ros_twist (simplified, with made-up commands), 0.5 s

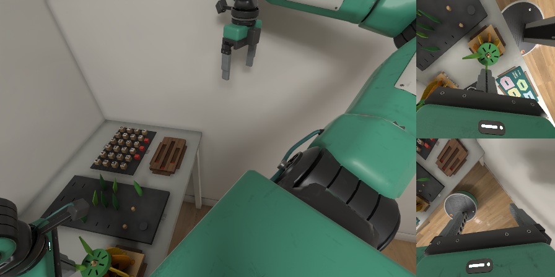R 410 -527 402, 0 0 -100, 0 -100 0, 110. L 375 74 193, -1 -1 -100, -97 23 0, 2. Base. Camera 109 -62 655, 47 -52 -71, -74 -67 0

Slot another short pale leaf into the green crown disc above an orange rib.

right_twist: {linear: {x: 0.000, y: 0.000, z: 0.000}, angular: {x: 0.00, y: 0.00, z: 0.00}}
right_gripper: {position: 0.110}
left_twist: {linear: {x: 0.000, y: 0.001, z: -0.024}, angular: {x: 0.00, y: 0.00, z: 0.00}}
left_gripper: {position: 0.000}
cmd_vel: {linear: {x: 0.000, y: 0.000}, angular: {z: 0.000}}
